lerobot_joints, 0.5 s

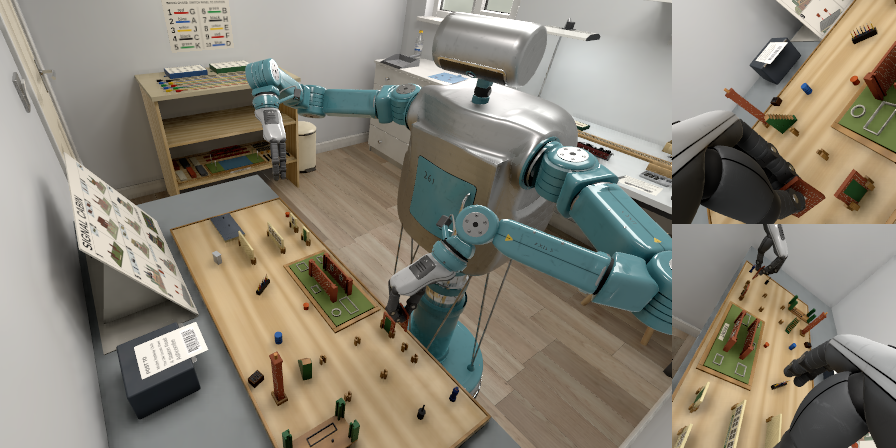R joints 80 57 -46 99 103 -87 -29, 485 -255 232, 0 0 -100, 34 94 0, 96, tips 15 -12 123, 21 106 124, 4 106 125. L joints 88 65 -82 134 53 -73 61, 451 219 119, 1 1 -100, -98 21 -1, 0, tips 15 -39 124, 21 -53 126, 5 -54 125. Torso joints 283. Base. Camera 844 542 680, -46 -66 -59, -84 54 4
{"right_j1.pos": 79.9, "right_j2.pos": 57.0, "right_j3.pos": -45.8, "right_j4.pos": 99.2, "right_j5.pos": 103.4, "right_j6.pos": -87.4, "right_j7.pos": -28.8, "right_grip.pos": 100, "right_thumb_x.pos": 15.0, "right_thumb_y.pos": -12.0, "right_thumb_z.pos": 123.1, "right_index_x.pos": 21.2, "right_index_y.pos": 105.6, "right_index_z.pos": 124.2, "right_middle_x.pos": 4.1, "right_middle_y.pos": 106.3, "right_middle_z.pos": 125.3, "left_j1.pos": 87.6, "left_j2.pos": 65.3, "left_j3.pos": -82.0, "left_j4.pos": 134.5, "left_j5.pos": 52.8, "left_j6.pos": -72.6, "left_j7.pos": 60.8, "left_grip.pos": 0, "left_thumb_x.pos": 14.8, "left_thumb_y.pos": -39.3, "left_thumb_z.pos": 124.1, "left_index_x.pos": 21.1, "left_index_y.pos": -52.8, "left_index_z.pos": 125.9, "left_middle_x.pos": 4.6, "left_middle_y.pos": -54.4, "left_middle_z.pos": 125.2, "t1.pos": 282.8, "forward.pos": 0.0, "left.pos": 0.0, "turn_left.pos": 0.0}

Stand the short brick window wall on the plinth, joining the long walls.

{"right_j1.pos": 79.9, "right_j2.pos": 57.0, "right_j3.pos": -45.8, "right_j4.pos": 99.2, "right_j5.pos": 103.4, "right_j6.pos": -87.4, "right_j7.pos": -28.9, "right_grip.pos": 100, "right_thumb_x.pos": 15.0, "right_thumb_y.pos": -12.0, "right_thumb_z.pos": 123.1, "right_index_x.pos": 21.2, "right_index_y.pos": 105.6, "right_index_z.pos": 124.3, "right_middle_x.pos": 4.0, "right_middle_y.pos": 106.3, "right_middle_z.pos": 125.3, "left_j1.pos": 88.8, "left_j2.pos": 62.8, "left_j3.pos": -81.1, "left_j4.pos": 130.0, "left_j5.pos": 62.5, "left_j6.pos": -63.0, "left_j7.pos": 38.4, "left_grip.pos": 0, "left_thumb_x.pos": 16.9, "left_thumb_y.pos": -52.7, "left_thumb_z.pos": 119.2, "left_index_x.pos": 20.4, "left_index_y.pos": -42.6, "left_index_z.pos": 122.2, "left_middle_x.pos": 4.7, "left_middle_y.pos": -50.6, "left_middle_z.pos": 123.3, "t1.pos": 282.8, "forward.pos": 0.0, "left.pos": 0.0, "turn_left.pos": 0.0}
